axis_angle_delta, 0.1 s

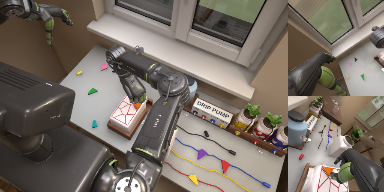R 423 -26 171, -1 0 -100, -38 -92 0, 16, tips 15 25 125, 15 68 126, 6 44 73, -10 41 65, -21 39 59. L 411 290 423, 0 0 -100, -100 0 0, 96, tips 15 12 123, 21 -106 124, 4 -106 125, -13 -107 122, -28 -104 102. Base. Camera -13 -288 1032, 45 24 -86, 46 -89 0

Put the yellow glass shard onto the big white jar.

right position: 0.0 -0.1 0.3; rotation: 0.41 0.91 -0.09 0.2; gripper: 1.6; thumb: 0.0 0.0 0.0; index: 0.0 0.0 0.0; middle: 0.0 0.0 0.0; ring: 0.0 -0.1 0.0; little: 0.0 0.0 0.0
left position: 0.0 0.0 0.0; rotation: 0.26 0.97 -0.02 0.1
base: 0.0 0.0 0.0
